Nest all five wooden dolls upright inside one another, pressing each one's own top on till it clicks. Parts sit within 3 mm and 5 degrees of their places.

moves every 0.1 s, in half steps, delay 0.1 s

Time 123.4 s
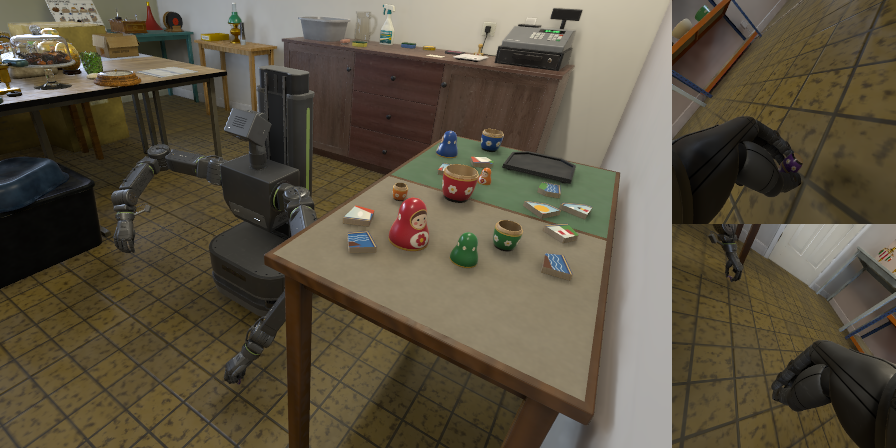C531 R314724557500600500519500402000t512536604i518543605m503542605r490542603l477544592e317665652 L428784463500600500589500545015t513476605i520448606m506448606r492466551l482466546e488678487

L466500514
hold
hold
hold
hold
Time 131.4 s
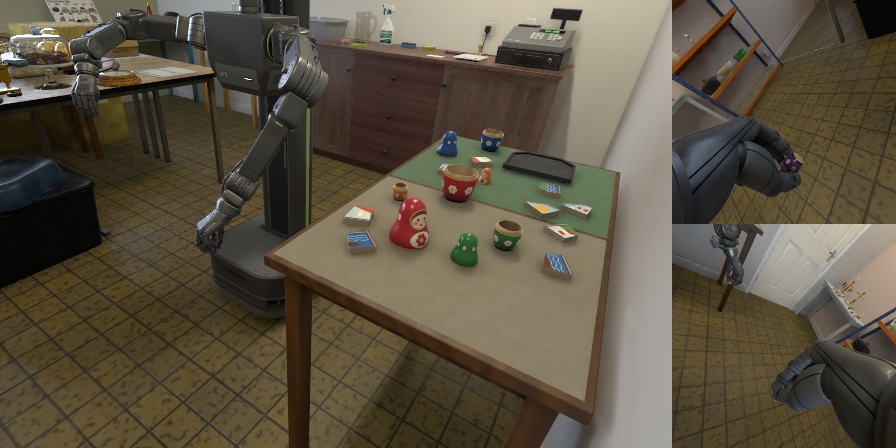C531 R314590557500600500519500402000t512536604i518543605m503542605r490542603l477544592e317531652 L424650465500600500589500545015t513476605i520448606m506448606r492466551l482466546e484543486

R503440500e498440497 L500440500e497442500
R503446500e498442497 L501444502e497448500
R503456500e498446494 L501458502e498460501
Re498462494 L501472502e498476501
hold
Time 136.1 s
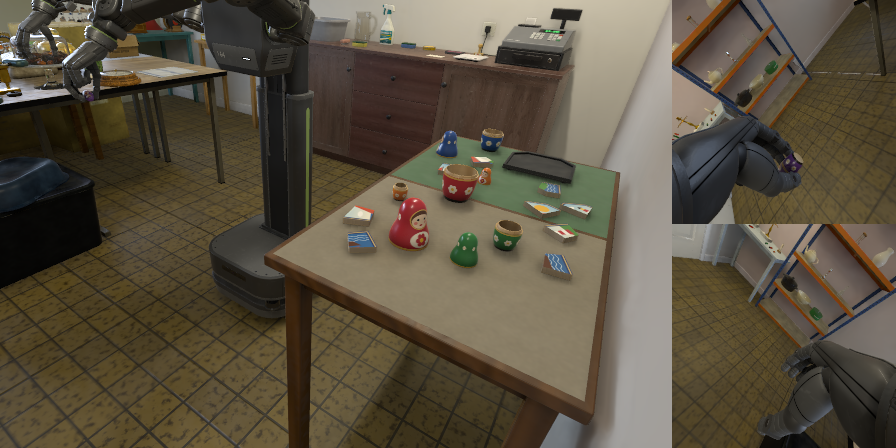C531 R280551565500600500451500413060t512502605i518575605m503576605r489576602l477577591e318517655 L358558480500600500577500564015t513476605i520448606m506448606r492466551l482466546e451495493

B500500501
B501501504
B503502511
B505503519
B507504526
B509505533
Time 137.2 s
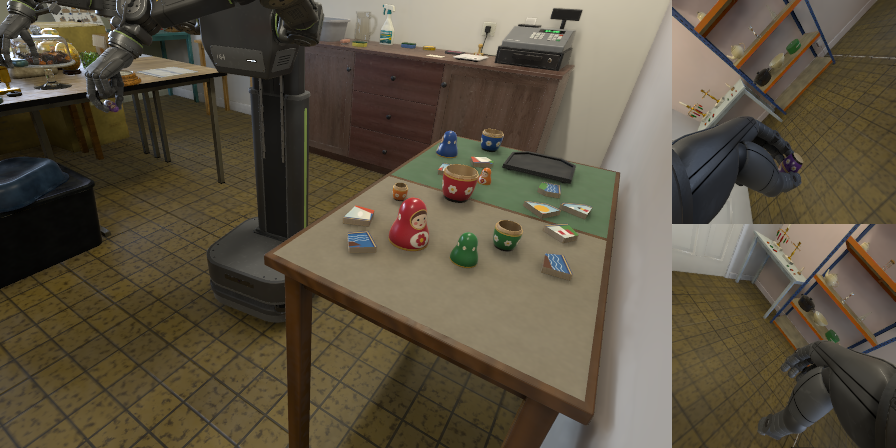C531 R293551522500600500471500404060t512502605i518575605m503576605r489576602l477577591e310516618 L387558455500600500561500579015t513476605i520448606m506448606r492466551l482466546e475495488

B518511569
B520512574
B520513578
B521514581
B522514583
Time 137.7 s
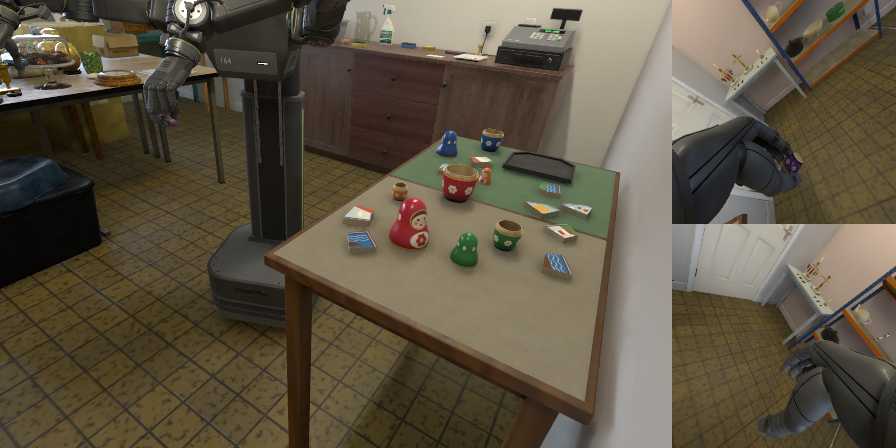C531 R320551474500600500498500400060t512502605i518575605m503576605r489576602l477577591e312516571 L429558435500600500538500592015t513476605i520448606m506448606r492466551l482466546e505495489

B523514586
B523515588
B523515589
B523515590
R503496504 B523515590
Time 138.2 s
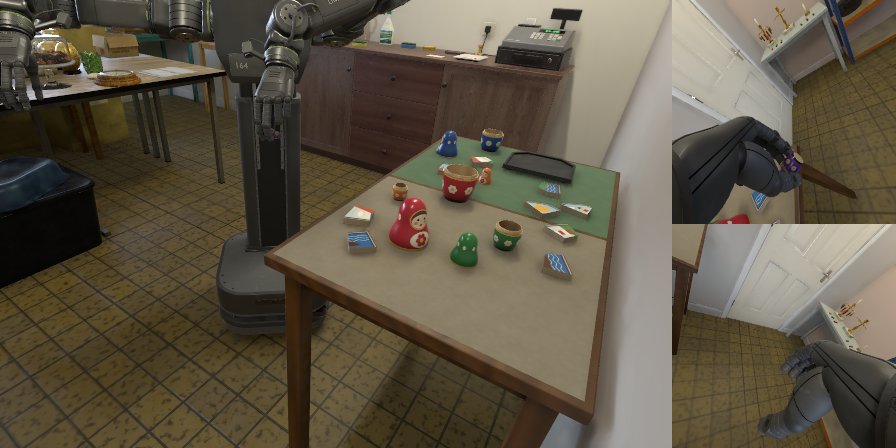C531 R367551429500600500529500404060t512502605i518575605m503576605r489576602l477577591e330516519 L483558425500600500508500600015t513476605i520448606m506448606r492466551l482466546e538495501

B523515589
B522515587
B522514586
B522514583
B521513580
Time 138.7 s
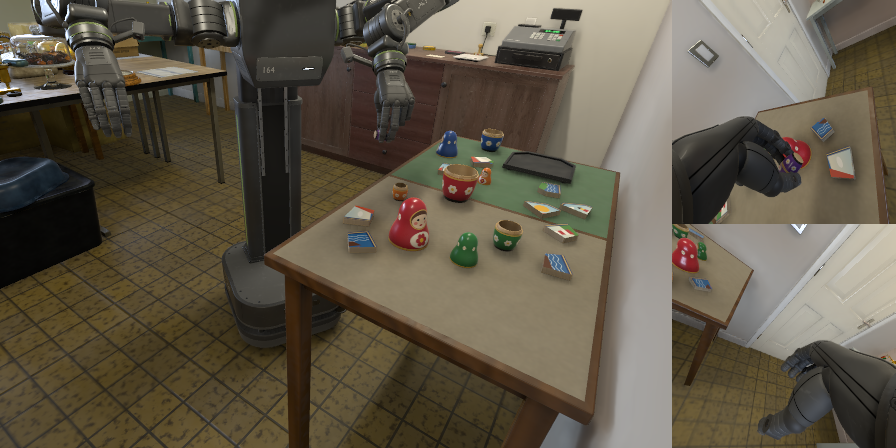C531 R426551402499600500557500418060t512502605i518575605m503576605r489576602l477577591e362517476 L537558434500600500477500597015t513476605i520448606m506448606r492466551l482466546e566495522

B520513576
B519512573
B518511568
B516510563
B515509557
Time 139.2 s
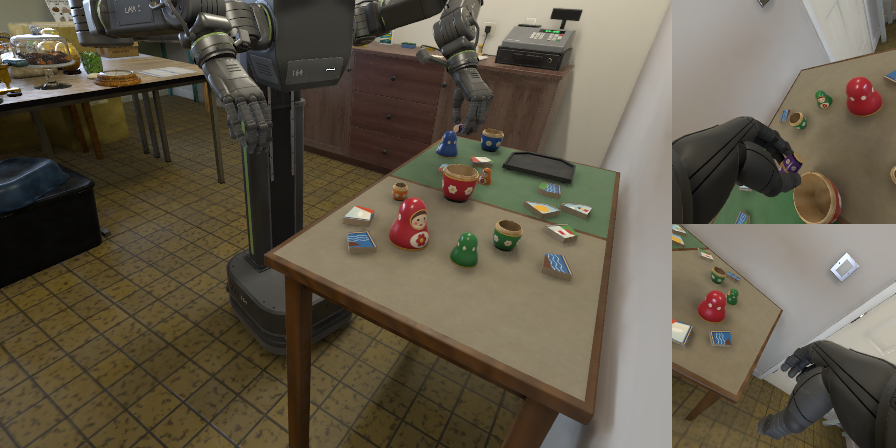C531 R478551393499600500575501434060t512502605i518575605m503576605r489576602l477577591e397517449 L577558452500600500453500588015t513476605i520448606m506448606r492466551l482466546e583495545

B513508551
B512507544
B510506538
B508505531
B506504524
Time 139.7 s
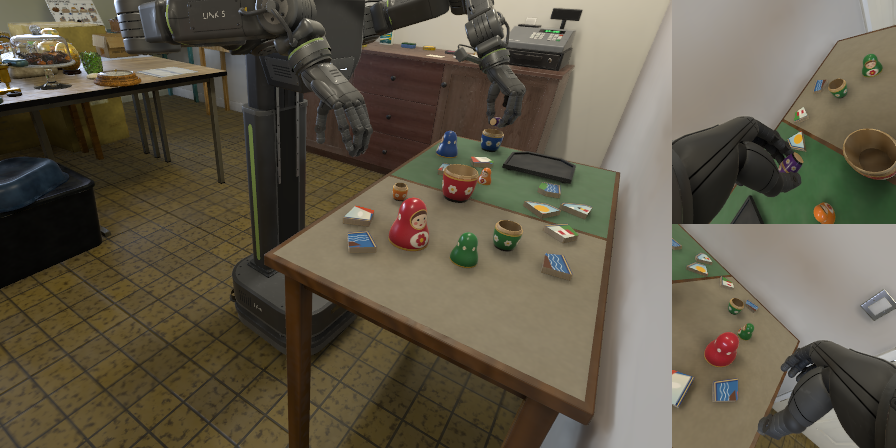C531 R509551395499600500585500447060t512502605i518575605m503576605r489576602l477577591e422517437 L599558468500600500440500580015t513476605i520448606m506448606r492466551l482466546e591495561

B505502517
B503501510
hold
hold
hold
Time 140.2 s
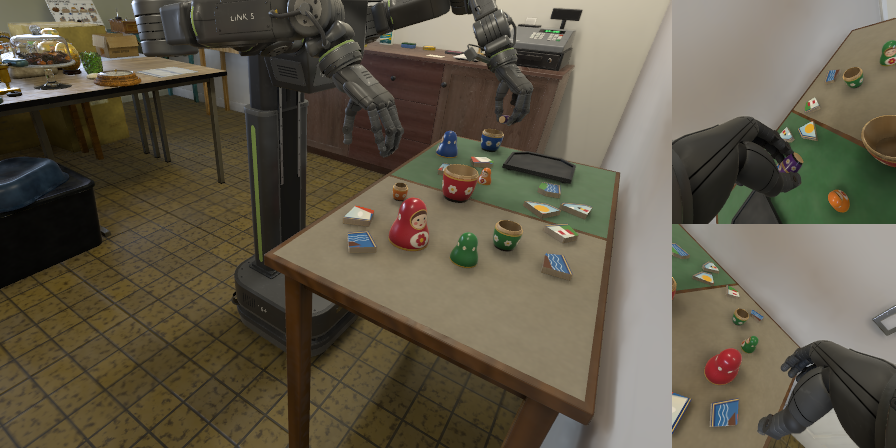C531 R516551395500600500586500450060t512502605i518575605m503576605r489576602l477577591e427517435 L603558472500600500437500578015t513476605i520448606m506448606r492466551l482466546e592495564

hold
hold
L502508493498500501500
L501518482497500502500
L502534466496498505500
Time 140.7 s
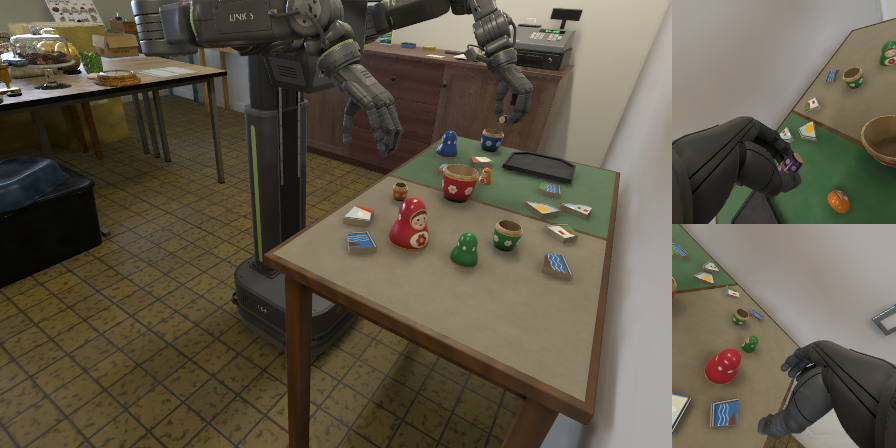C531 R516551396500600500586500449060t512502605i518575605m503576605r489576602l477577591e427517435 L603559471499600499437500578015t513476605i520448606m506448606r492466551l482466546e592496563

L505548452495498506500
L506560441493496508500t500493498i499504499
L507568435492498509500
L507576438490496510500
L505584446490498510500e484574445
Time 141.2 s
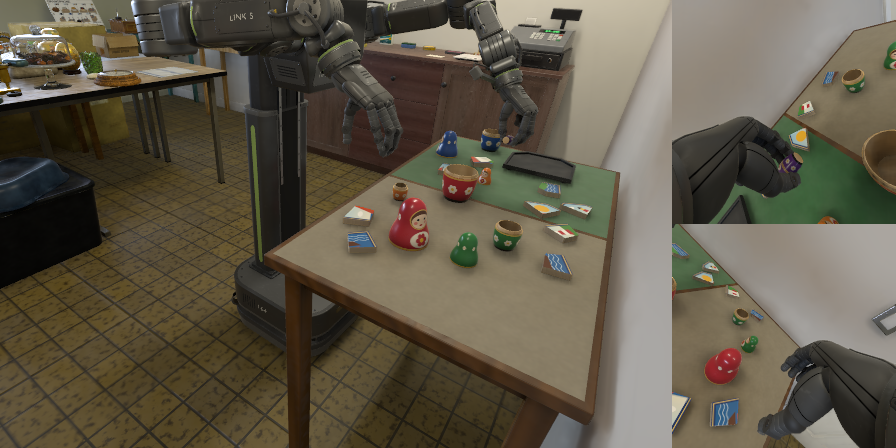C531 R516551395500600500586500449060t512502605i518575605m503576605r489576602l477577591e427517435 L604570459494600496436499577015t513475605i520448606m506448606r492466551l482466546e590506553

L503592460e483570453
L503598473495498504500e482568459
L501596487e485564466
L499592496
L500576500
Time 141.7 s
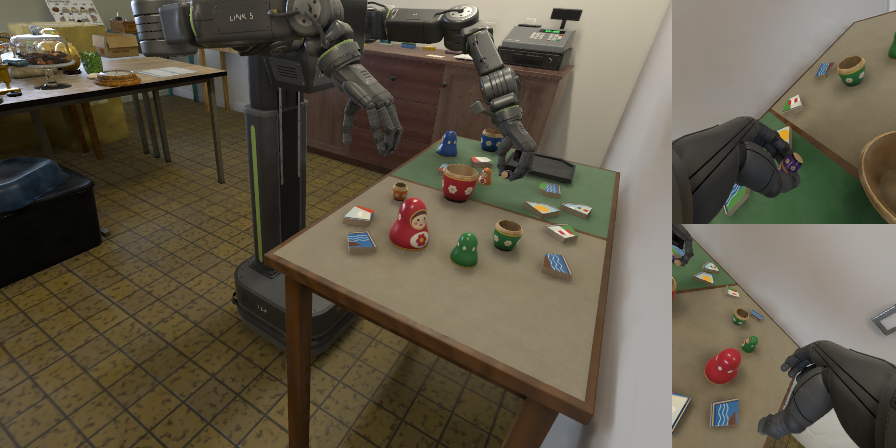C531 R516551396500600500586500449060t512502605i518575605m503576605r489576602l477577591e427517435 L605589453490599493435499576015t513475605i520448606m506448606r492466551l482466546e588519546

L500560503e494554492
L500542503e495542496
L500526503e497536500
L500514503e497522500
Le497510500
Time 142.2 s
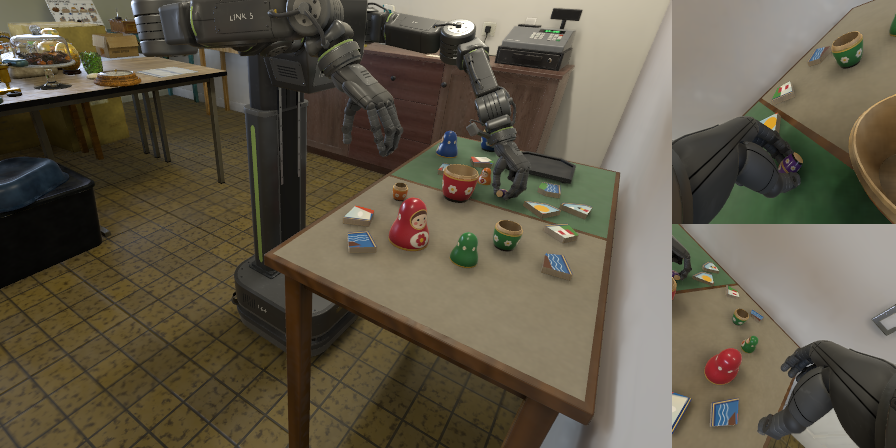C531 R516551396500600500586500450060t512502605i518575605m503576605r489576602l477577591e427517435 L605598453491599492435500576015t513475605i520448606m506448606r492466551l482466546e587526545

hold
hold
hold
Lt501496499i500503499
Lt500498500i500501500m500501500
Lt500501500i500499500m500499500
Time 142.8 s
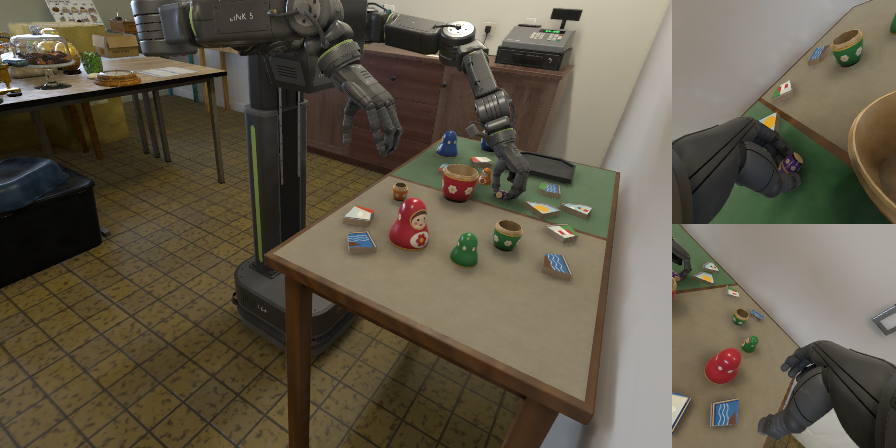C531 R516551396500600500586500449060t512502605i518575605m503576605r489576602l477577591e427516435 L605598453491599492435500576015t513476605i520448606m506448606r492466551l482466546e587527545

Lt500501500i500498500m500498500
Lt500502500i500498500m500497500
Lt500502500i500497500m500497500
Lt500505500i499493500m500493500r500500501l500500501
L498498504t500507500i499491500m500491500r500500502l500501502
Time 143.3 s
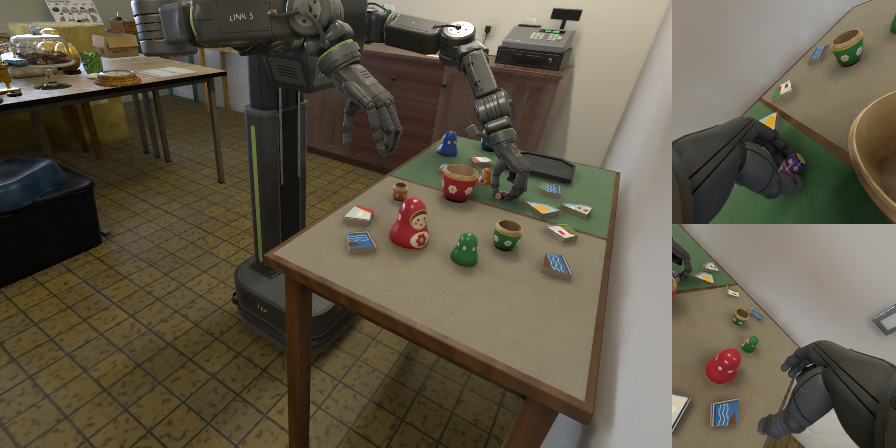C531 R516551396500600500586500450060t512502605i518575605m503576605r489576602l477577591e427516435 L605598453491599492435500576022t512479605i520444606m506444606r492466551l482466546e587527545

Li500493499r500501502
Lt500503500m500496500r500501502l501501502
Lr500500502
Lr500500502l501500501
Ll500500501
Li500501500l500500501
Ll500500501
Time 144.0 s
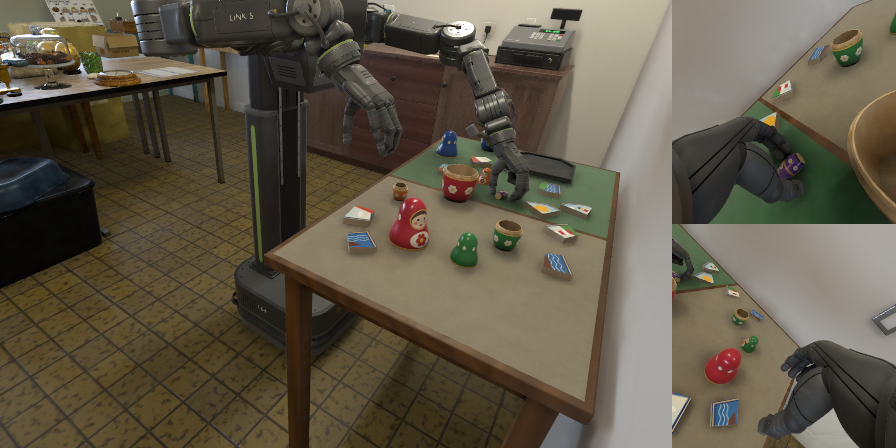C531 R516551396500600500586500449060t512502605i518575605m503576605r489576602l477577591e427516435 L605598453491599492435500576034t512484605i520438605m506437606r492466555l482467550e587526545

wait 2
L501480504495500504500
L502464506492500509500
L506456508484500519500
L507458510477500527500
L511462512472500533500
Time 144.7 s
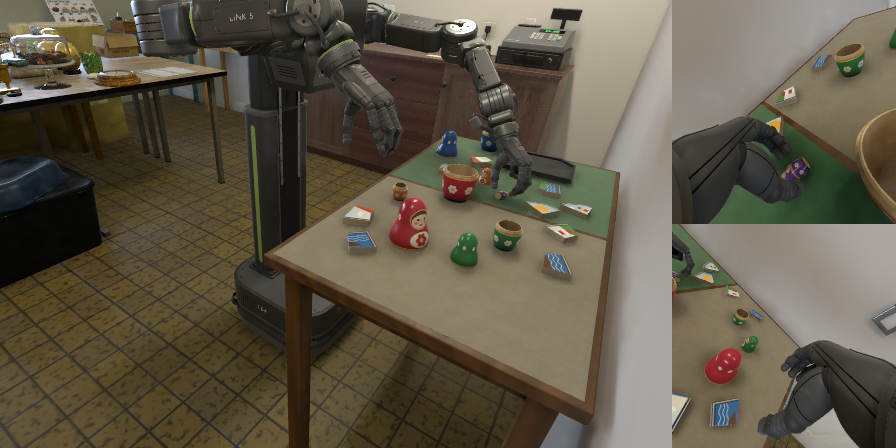C531 R516551396500600500586500450060t512502605i518575605m503576605r489576602l477577591e427516435 L605592454483598486435500576034t512484605i520438605m506437606r492466555l482467550e590525549

L513466515470500537500
L515468517468500538500
L516470518467500539500
L516472518466500538500
L517474517467500536500
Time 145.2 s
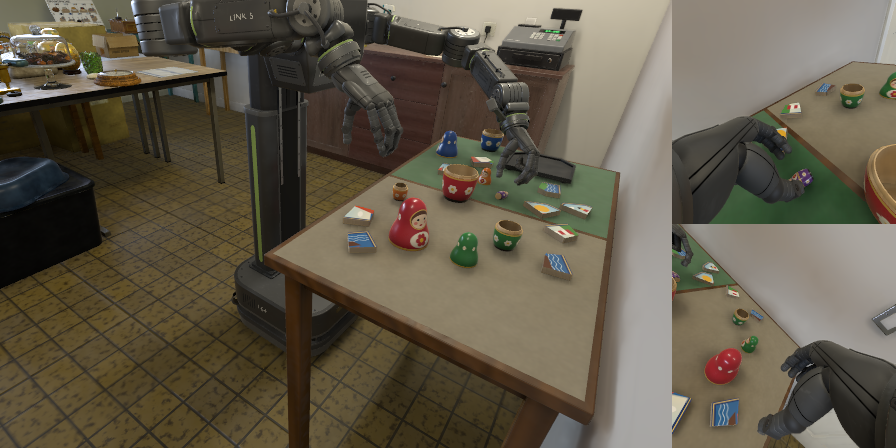C531 R516551396500600500586500450060t512502605i518575605m503576605r489576602l477577591e427516435 L607586455460586467435499576034t512484605i520438605m506437606r492466555l482467550e594531560

L512480513476500525500
L507488510486500515500
L502494506
hold
hold
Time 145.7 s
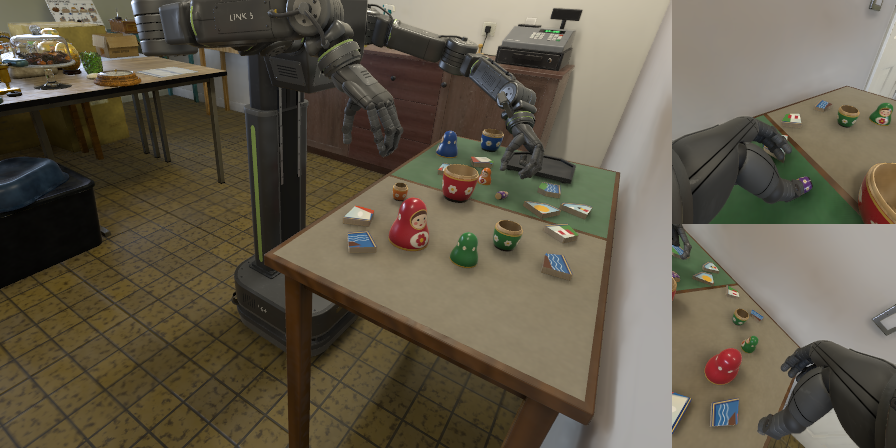C531 R516551396500600500586500449060t512502605i518575605m503576605r489576602l477577591e427516435 L609584456451577459435500576034t512484605i520438605m506437606r492466555l482467550e595537564

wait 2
Lt500503500i499496501m499504498
Lt500511501i497487502m499515489
Lt500520500i496479500m499525472
Lt500523498i495478497m500521465
Li495485497m501511469
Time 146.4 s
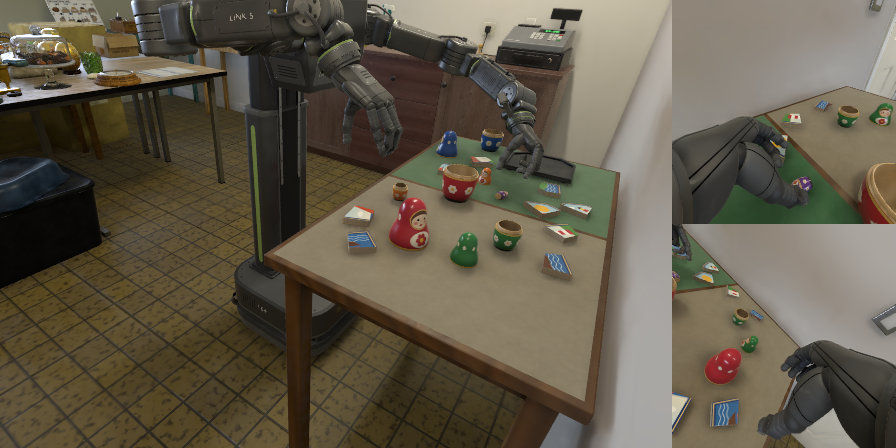C531 R516551396500600500586500450060t512502605i518575605m503576605r489576602l477577591e427516435 L609584456451577459435500576049t512501605i516418606m504461580r492466555l482467550e595537564

Lm501502483
Lt501504499m500501493
Lm500501497
hold
Lm500500499
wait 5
Lt500497501i500503501
L497504502t500489501i500511501
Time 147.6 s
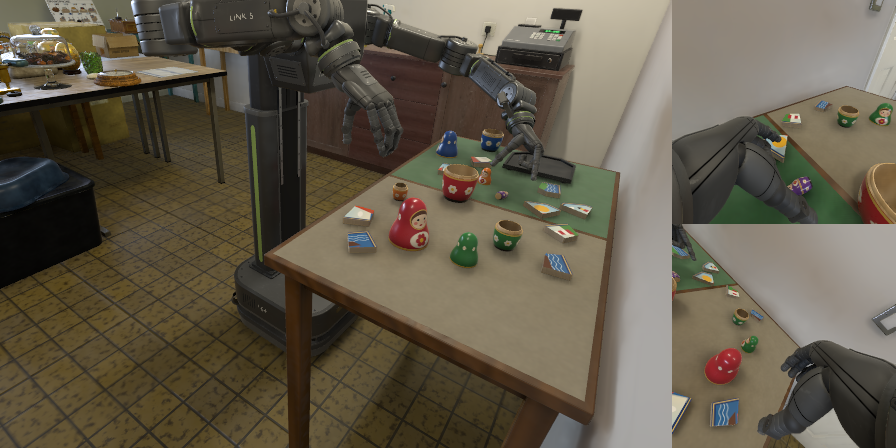C531 R516551396500600500586500449060t512502605i518575605m503576605r489576602l477577591e427516435 L609584456451577459435500576060t513510603i513411604m505464562r492466555l482467550e595537564

L495510504500498500500t500484501i500516501
L495520504500496500500i500514500e498502497
L494526505500494500500t500489500i500512500e499500496
L495530504499494498500t500488500i500513500
L495532504499494498500t500496500i500503500
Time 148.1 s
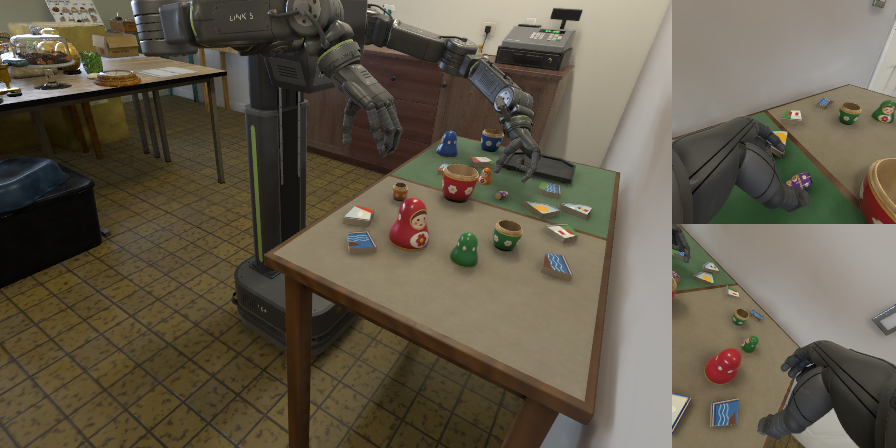C531 R516551396500600500586500449060t512502605i518575605m503576605r489576602l477577591e427517435 L608587457452577457433500575031t513491605i513432605m505464562r492466555l482467550e595537564

L497534502t500494500i500504500m500500499r500500499l500500499
L497534502500496500500t500498500i500503500m500500501r500500501l500500501
L498536504t500497500l500500501
L500534503t500496500i500504500m500500501r500500501l500500501
L500532503t500496500
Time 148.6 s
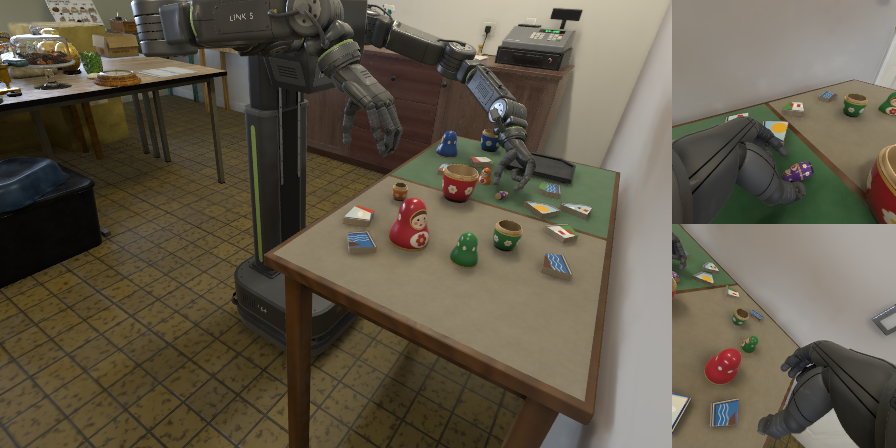C531 R516551396500600500586500449060t512502605i518575605m503576605r489576602l477577591e427517435 L608594456453577456432500573022t513486605i513438605m505464563r492466556l482467551e594540563

L500526503t500496500i500504500m500500499r500500499l500500499
L500516503t500499500i500501500
Lt500497500i500502500
Lt499499500i499499500
Lm500500501
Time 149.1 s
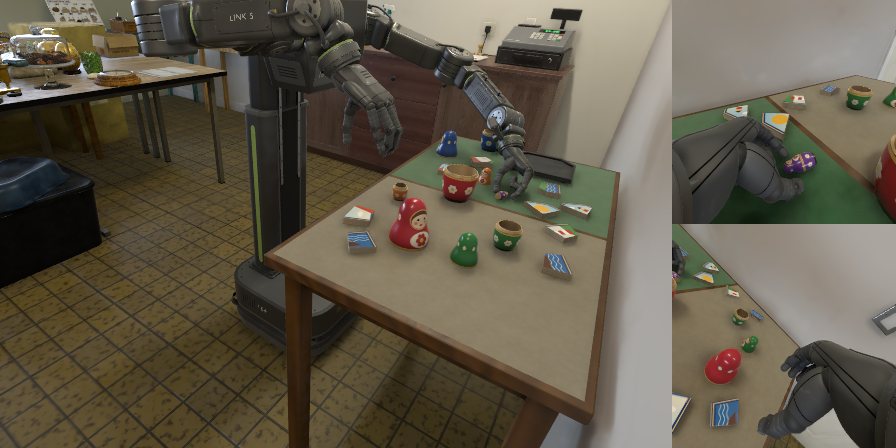C531 R516551396500600500586500450060t512502605i518575605m503576605r489576602l477577591e427517435 L608598456453577456432500573017t513481605i513440605m505464562r492466555l482467550e593543562

Li500499500
hold
hold
hold
L497498502
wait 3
L497498502498504501500t500497500i499502500
L497500502498508501500t500494500i499504500
L497500502i500504500
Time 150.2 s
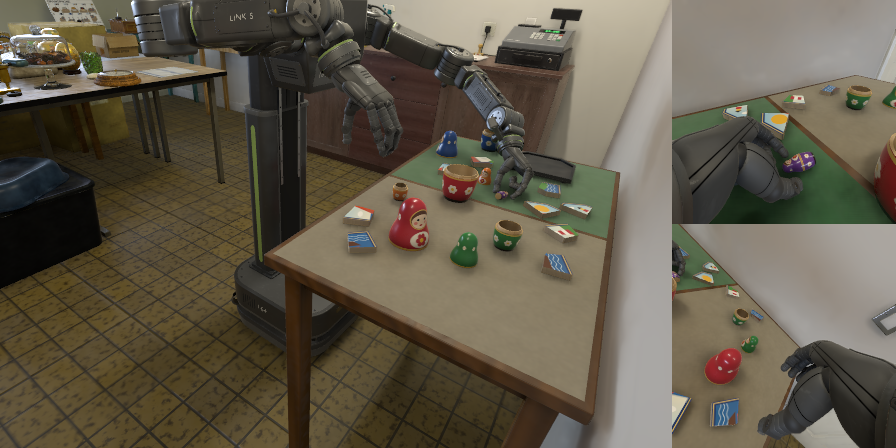C531 R516551396500600500586500449060t512502605i518575605m503576605r489576602l477577591e427517435 L608598456453577456432500574016t512480605i513440605m505464563r492466555l482467550e592544562

Lt500495500i500505500
Lt500495500i500505500
Lt500495500i500505500
Lt500495500i501505500
Lt500494500i501505500
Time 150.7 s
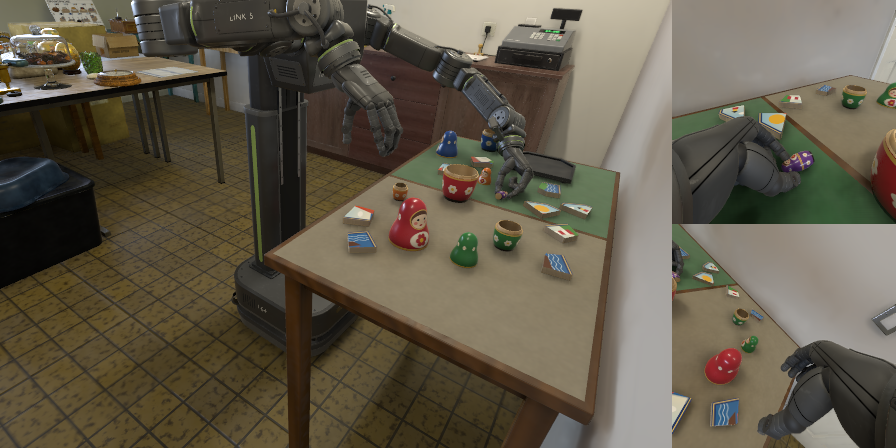C531 R516551396500600500586500449060t512502605i518575605m503576605r489576602l477577591e427517435 L607598456451576457434500575006t513473605i513447605m505464563r492466555l482467550e592545562

Lt499494499i500505500
Lt499495498i500503499m500500499
Lt500495498i501505498m500500498r500499498l501499499
Lm500500497r500500498l501499498
Lr500500497
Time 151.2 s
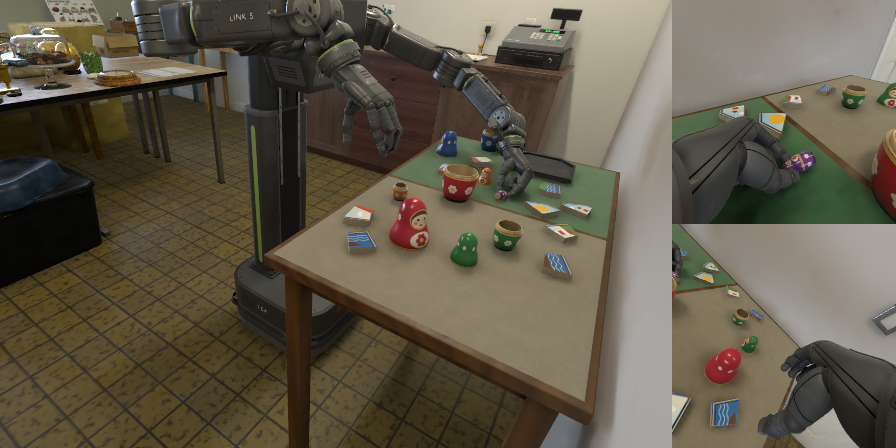C531 R516551396500600500586500449060t512502605i518575605m503576605r489576602l477577591e427517435 L607598456451576457434500575003t513472605i513449605m505464562r492466554l482467549e592545562

Li500504499m500500497r500500498l500500498
hold
L500494503
L500490503
L498484501
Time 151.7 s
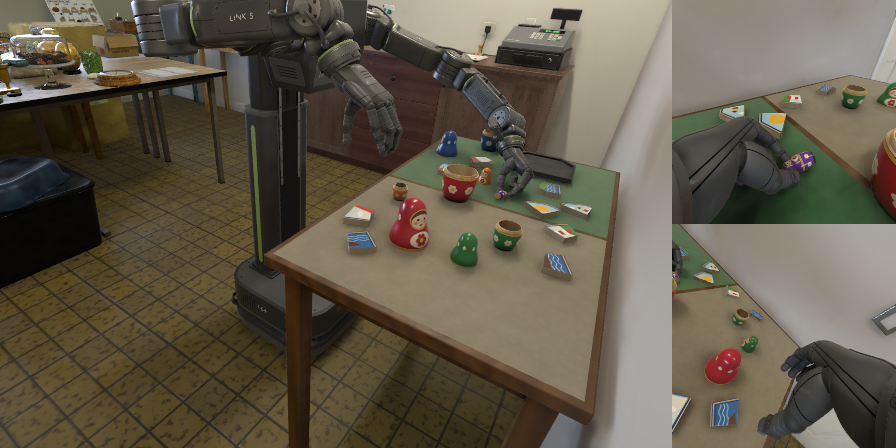C531 R516551396500600500586500450060t512502605i518575605m503576605r489576602l477577591e427517435 L607598456451576457434500575003t513472605i513449605m505463558r492466552l482467547e592545562

L497482502
L497478502
L498476504
L500472503
L500474503
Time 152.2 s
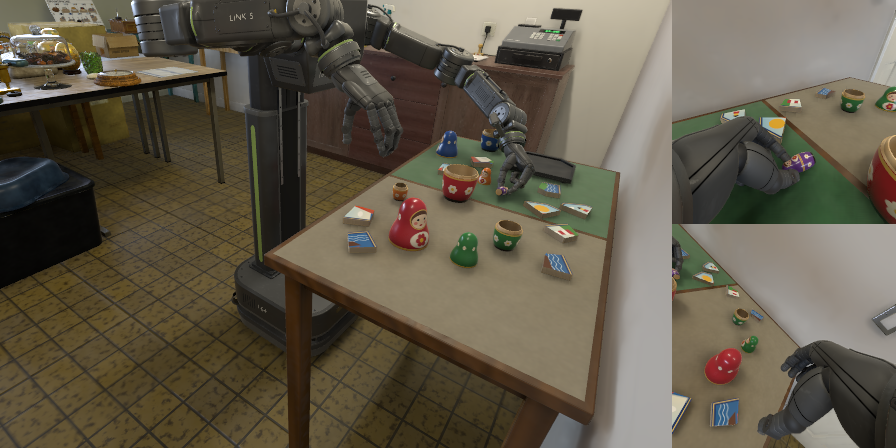C531 R516551396500600500586500450060t512502605i518575605m503576605r489576602l477577591e427517435 L607595456451576457434500575003t513472605i513449605m505463558r492466552l482467547e593542563

L500480503
hold
hold
hold
hold
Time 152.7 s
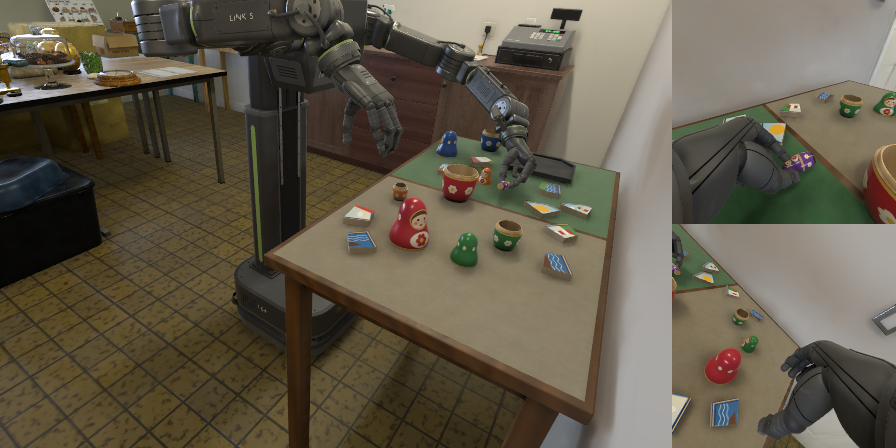C531 R516551396500600500586500449060t512502605i518575605m503576605r489576602l477577591e427517435 L607592456451576457434500575003t513472605i513449605m505463558r492466552l482467547e594541563

L500478503
L498458504
L498434504499504496500e512458506
L498422504499508488500e513448508
L497420502496514478500
L494426502495520469500
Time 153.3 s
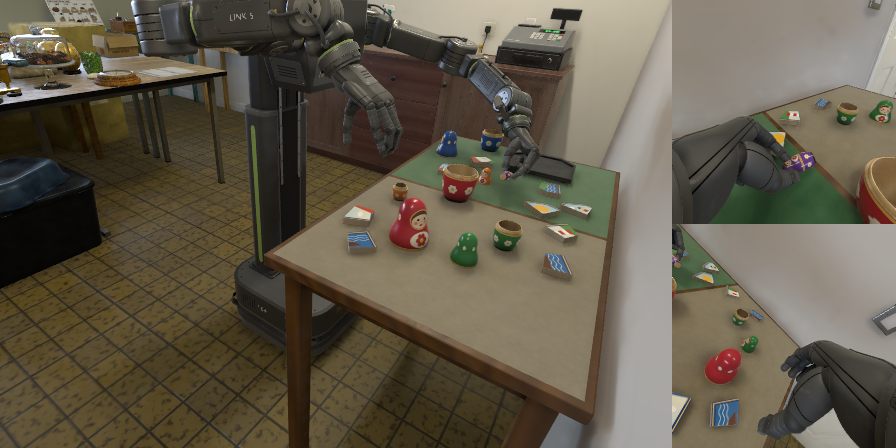C531 R516551396500600500586500450060t512502605i518575605m503576605r489576602l477577591e427516435 L607583456453578458436503577003t513472605i513449605m505463558r492466552l482467547e596533565

L491432502494526462500
L486436501494528458500
L480438500492530456500
L474442502492530456500
L467448499494530458500
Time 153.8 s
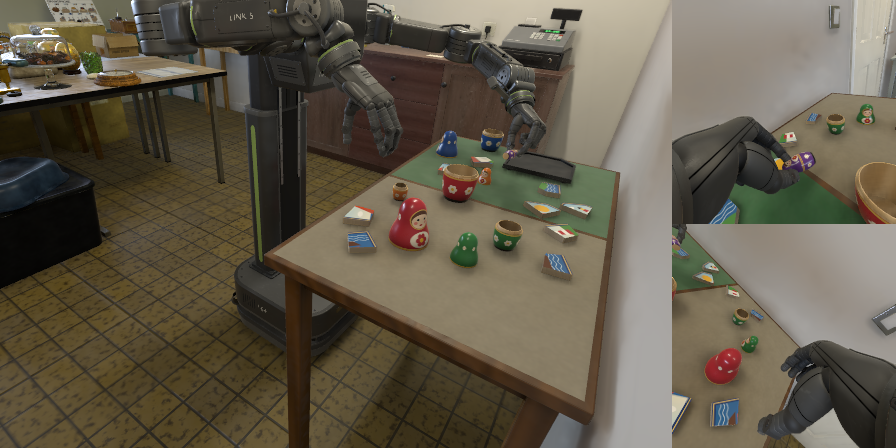C531 R516551396500600500586500449060t512502605i518575605m503576605r489576602l477577591e427516435 L606570456468587462453520586003t513472605i513449605m505463558r492466552l482467547e597527567

L460452500494528458500e504462502
L452460498494528458500
L446466497492528456500
L440476497494530458500
L439482498494530458500
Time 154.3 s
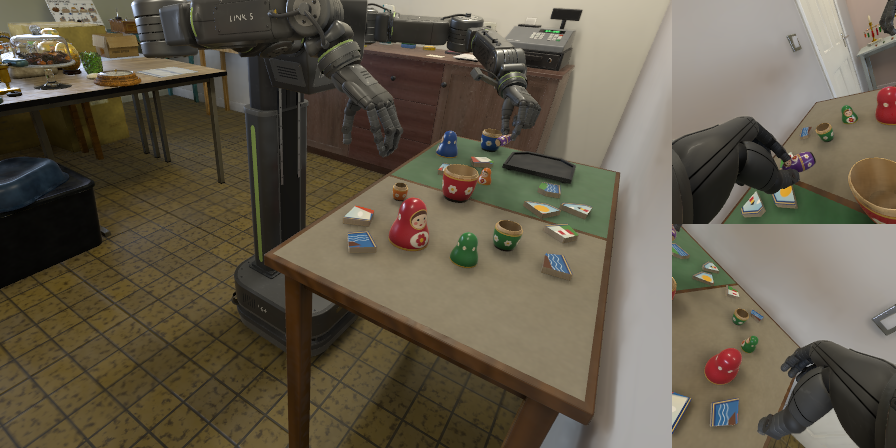C531 R516551395500600500586500449060t512502605i518575605m503576605r489576602l477577591e427517435 L598562455487592462478534591003t513472605i513449605m505463558r492466552l482467547e598520567

L436490497494530458500
L436494497494530458500
L436498497492530456500
L436498497494530458500
L436500497492530459500
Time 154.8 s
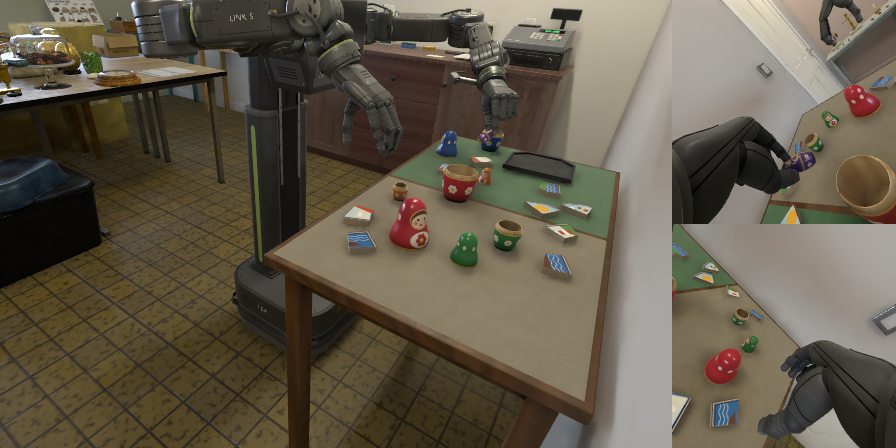C531 R516551396500600500586500449060t512502605i518575605m503576605r489576602l477577591e427517435 L587561454506591459508540591003t513472605i513449605m505463558r492466552l482467547e597518566

L436500497492528459500
L436500497492528459500
L436500497492528456500
L436500497492530456500
L436500497492530456500
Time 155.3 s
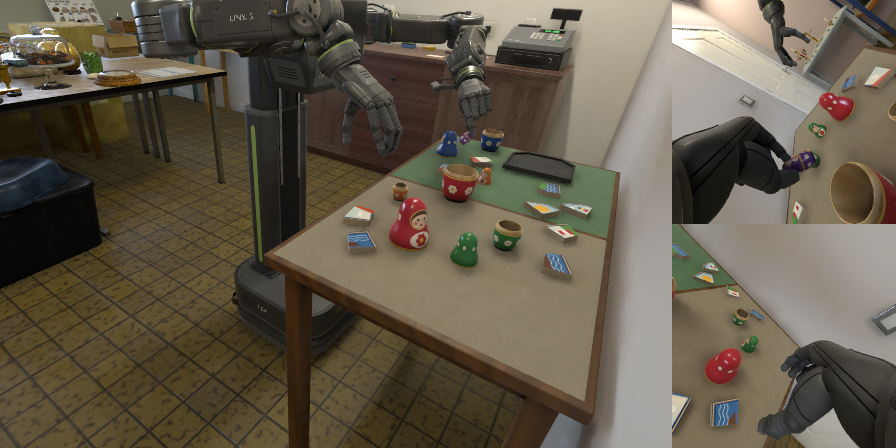C531 R516551396500600500586500450060t512502605i518575605m503576605r489576602l477577591e427517435 L575561453523585452537538585003t513472605i513449605m505463558r492466552l482467547e596520563

L439502498494530458500
L439502498494528458500
L439502498494528458500
L439500498494528458500
L437502499494530458500e485486466
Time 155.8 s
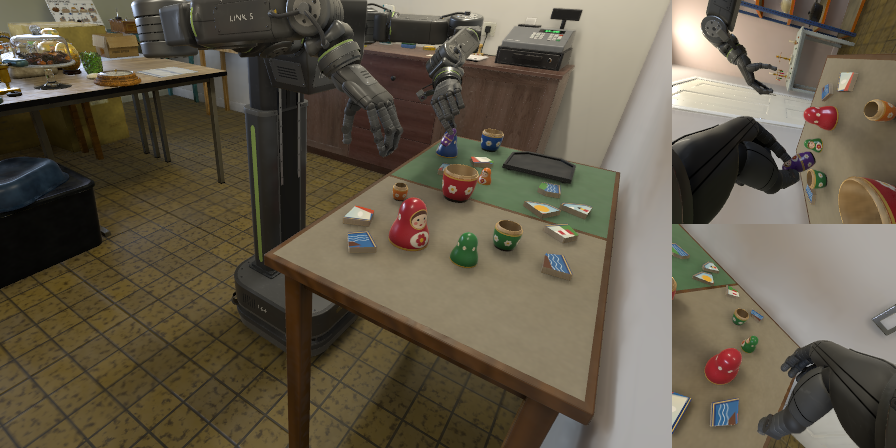C531 R516551396500600500586500449060t512502605i518575605m503576605r489576602l477577591e427517435 L564561451536573443562527574003t513472605i513449605m505463558r492466552l482467547e595520559

Re502494499 L439504498492530456500e484482467
L439506498492530456500
L439514498494528458500
L436526497494524465500
L430544496495518474500
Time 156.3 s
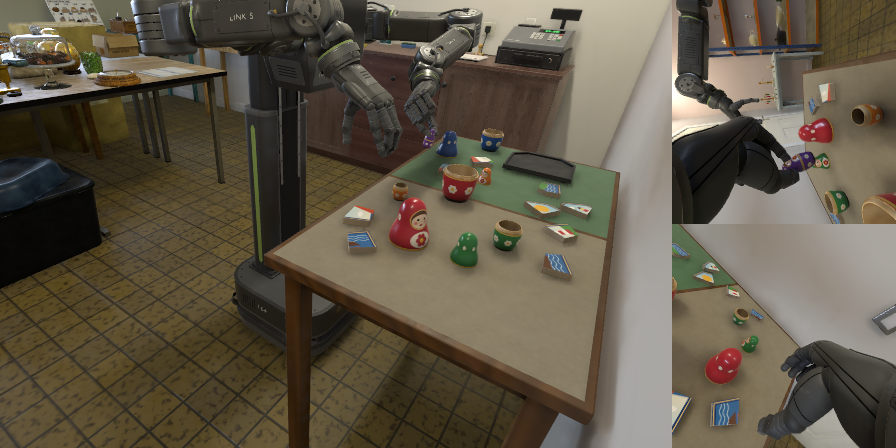C531 R516551396500600500586500449060t512502605i518575605m503576605r489576602l477577591e427516435 L552562450544559432580509559003t513472605i513449605m505463558r492466552l482467547e591517552

L436568497
L448584496
L466588498
L481578501
L492554503
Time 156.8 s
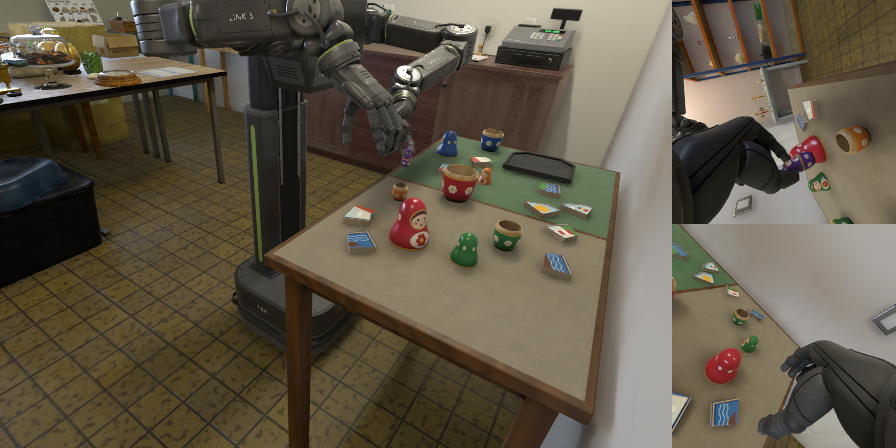C531 R516551396500600500586500449060t512502605i518575605m503576605r489576602l477577591e427516435 L542576448544554428584502554003t513472605i513449605m505463558r492466552l482467547e588532547

hold
hold
hold
hold
L500498503
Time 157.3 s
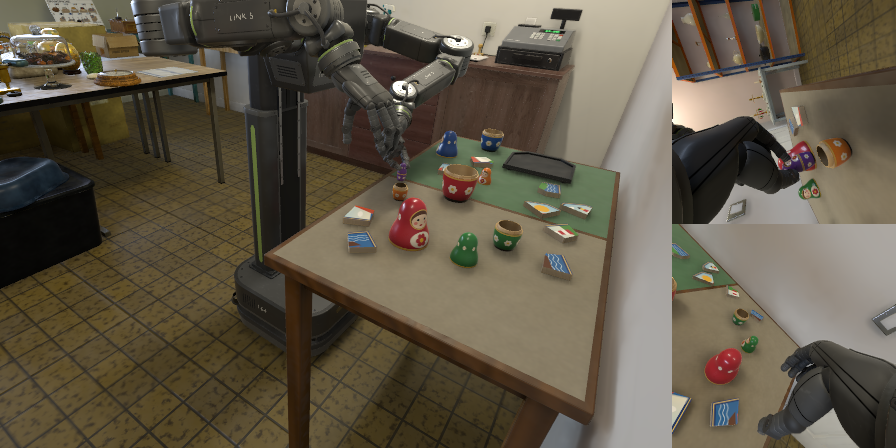C531 R516551396500600500586500449060t512502605i518575605m503576605r489576602l477577591e427516435 L541581449544554428584502554003t513472605i513449605m505463558r492466552l482467547e587535547

L500500503
L500510503
L502522503
L502532503
L502536503
L500536503
